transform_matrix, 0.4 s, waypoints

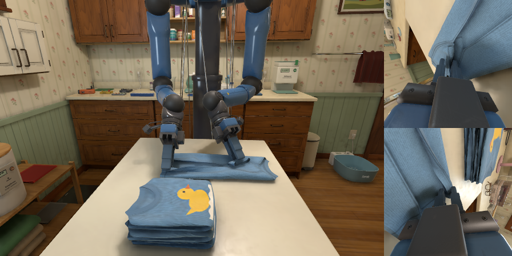R 544 -98 866, 71 1 -70, 70 2 71, 17. L 475 121 872, 61 38 -70, -59 -37 -72, 18. Base. Camera 1073 35 1180, -94 -10 -33, -10 99 -1
right matrix: -0.021 0.700 0.714 0.544 1.000 0.016 0.013 -0.098 -0.002 0.714 -0.700 0.866; gripper: 0.017
left matrix: 0.535 -0.589 0.605 0.475 -0.845 -0.372 0.384 0.121 -0.001 -0.717 -0.697 0.872; gripper: 0.018
base: 0.000 0.000 0.000

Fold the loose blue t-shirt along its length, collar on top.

right matrix: -0.018 0.825 0.564 0.544 1.000 0.018 0.006 -0.098 -0.005 0.564 -0.825 0.868; gripper: 0.023
left matrix: 0.540 -0.692 0.479 0.474 -0.841 -0.446 0.305 0.121 0.002 -0.568 -0.823 0.874; gripper: 0.024
